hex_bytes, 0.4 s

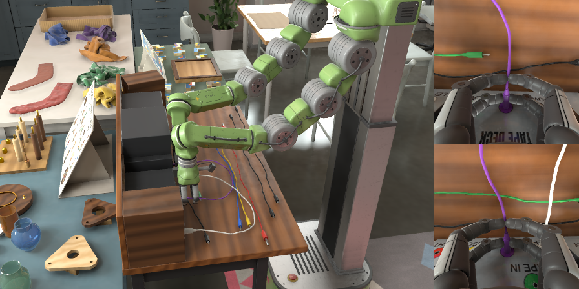R -123 989 1443, 0 100 -1, 18 -1 -98, 0, tips 19 -9 130, 18 6 130, -18 11 129, -18 -11 129. L -85 981 1230, 0 100 0, 18 0 -98, 0, tips 19 9 129, 18 -6 129, -18 -12 129, -18 11 129. Base. Camera 1022, 1 53 85, 100 -1 0

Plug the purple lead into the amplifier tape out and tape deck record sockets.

8548087CE800800800D538047CB81280085D81080084481F8007C781E84A8007E4800800800D518008348098007A380A8007C3809800844808805800800
